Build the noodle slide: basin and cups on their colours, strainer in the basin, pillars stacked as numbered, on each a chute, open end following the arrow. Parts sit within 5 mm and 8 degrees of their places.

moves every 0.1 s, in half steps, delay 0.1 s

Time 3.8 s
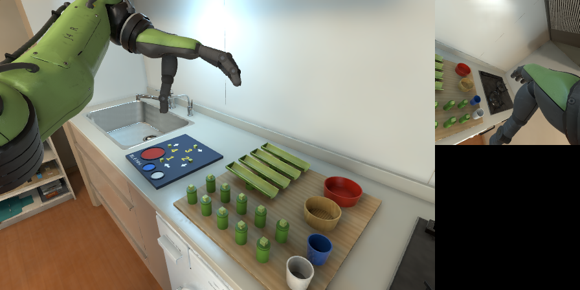C529 R491532357532591475595468505096t515474615i521620616m504620616r487620613e444522299

R499500497500500500500 B500500460
R500500496 B500500449
B500500439
R501500498 B500500431
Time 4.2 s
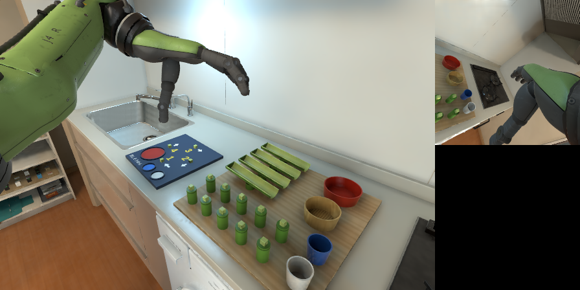C529 R494532341530591472595468495096t515474615i521620616m504620616r487620613e441522287

B500500425
B500500421
B500500419
B500500419
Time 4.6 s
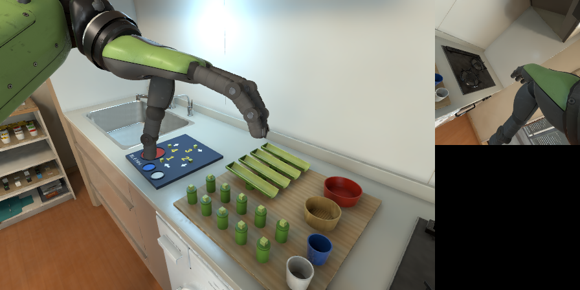C529 R494533306523591466591468476096t515474615i521620616m504620616r487620613e431522265

B500500422
B500500428
B500500435
B500500443
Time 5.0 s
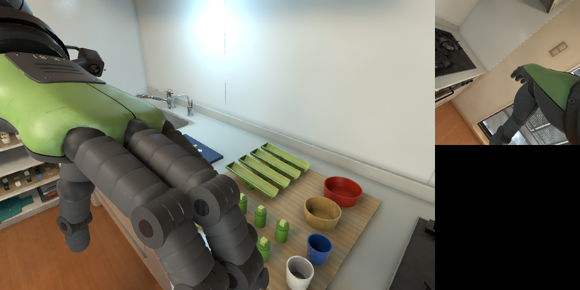C529 R486533270515591462584468456096t515474615i521620616m504620616r487620613e415522244

B500500454
B500500466
B500500479
R501500504 B501500491
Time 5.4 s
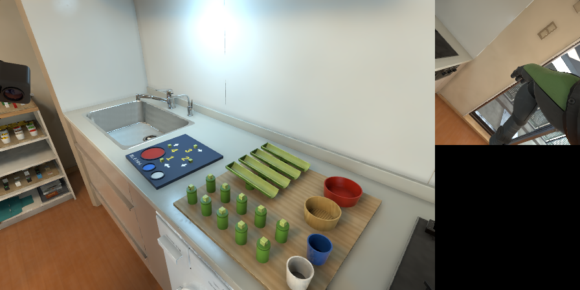C529 R477533249510591461577468445096t515474615i521620616m504620616r487620613e404522233

B508500499
B520500502
R505500503 B534500501
B547500501
